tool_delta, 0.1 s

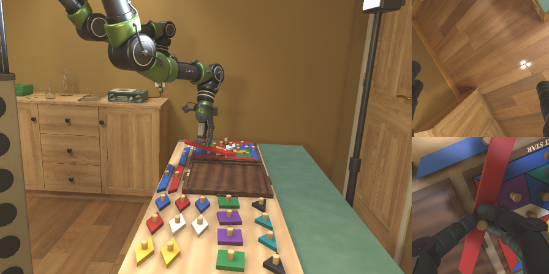R 9 333 1208, 5 99 14, 31 -15 94, 3, tips 0 -11 145, 12 5 146, -12 12 147. L -153 171 1658, 33 88 34, -61 48 -63, 126, tips 0 75 145, 12 -74 147, -12 -74 147. Base. Camera 427, 1 25 97, 100 -4 0

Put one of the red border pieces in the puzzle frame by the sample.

R452485499505506460497t500503499i500500500m500493497 L500500500 B500500500
